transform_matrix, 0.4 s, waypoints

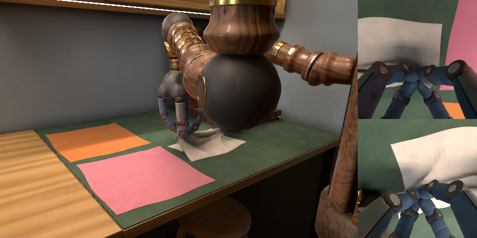R 506 -85 52, -5 8 -100, 58 82 4, 0, tips 0 -6 180, 14 0 176, 2 13 176, -9 5 183. L 461 81 60, -1 -11 -99, -82 57 -5, 5, tips 0 13 176, 10 1 174, 1 -11 174, -12 -2 175. Base. Camera -223 471 324, 85 -46 -28, -47 -88 3
right matrix: -0.816 0.576 -0.053 0.506 0.571 0.816 0.084 -0.085 0.092 0.038 -0.995 0.052; gripper: 0.000; thumb: 0.000 -0.006 0.180; index: 0.014 0.000 0.176; middle: 0.002 0.013 0.176; ring: -0.009 0.005 0.183
left matrix: -0.568 -0.823 -0.012 0.461 -0.817 0.565 -0.113 0.081 0.100 -0.055 -0.993 0.060; gripper: 0.005; thumb: 0.000 0.013 0.176; index: 0.010 0.001 0.174; middle: 0.001 -0.011 0.174; ring: -0.012 -0.002 0.175
base: 0.000 0.000 0.000

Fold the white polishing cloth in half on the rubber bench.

right thumb: 0.000 -0.006 0.177; index: 0.010 0.000 0.176; middle: 0.000 0.010 0.177; ring: -0.007 0.001 0.180
left matrix: -0.568 -0.823 -0.012 0.448 -0.817 0.565 -0.113 0.080 0.100 -0.055 -0.993 0.049; gripper: 0.000; thumb: 0.000 0.010 0.174; index: 0.007 0.000 0.173; middle: 0.000 -0.008 0.173; ring: -0.006 0.000 0.171
base: -0.001 0.001 0.000
